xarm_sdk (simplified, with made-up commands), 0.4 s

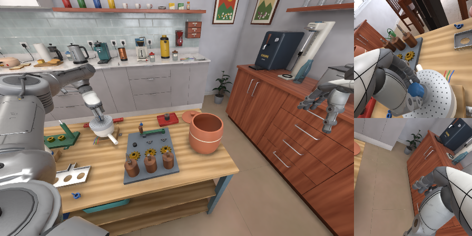R 567 -290 373, 0 0 -100, 100 0 0, 104, tips 9 -10 133, 25 112 135, 7 113 135, -11 113 131. L 536 643 167, 2 -1 -100, 41 91 0, 23, tips 15 -31 134, 26 -71 135, 6 -70 135, -12 -46 60. Base. Head 18 38. Camera 138 28 610, 75 24 -62, 31 -95 0
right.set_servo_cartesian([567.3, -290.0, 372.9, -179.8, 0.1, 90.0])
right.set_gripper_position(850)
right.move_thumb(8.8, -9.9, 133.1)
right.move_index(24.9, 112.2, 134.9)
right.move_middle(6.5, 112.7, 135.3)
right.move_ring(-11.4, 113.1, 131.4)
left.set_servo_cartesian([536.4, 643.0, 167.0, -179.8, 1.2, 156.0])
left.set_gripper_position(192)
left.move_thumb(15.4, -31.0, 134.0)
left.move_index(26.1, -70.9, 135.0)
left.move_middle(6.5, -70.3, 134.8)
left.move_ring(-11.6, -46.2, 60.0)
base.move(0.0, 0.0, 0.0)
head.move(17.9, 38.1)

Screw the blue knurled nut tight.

right.set_servo_cartesian([567.3, -290.0, 373.0, -179.9, -0.1, 90.0])
left.set_servo_cartesian([535.7, 642.0, 167.8, -179.9, -0.1, 113.0])
left.set_gripper_position(68)
left.move_thumb(18.0, -61.1, 122.2)
left.move_index(23.6, -56.1, 130.2)
left.move_middle(6.5, -58.5, 129.5)
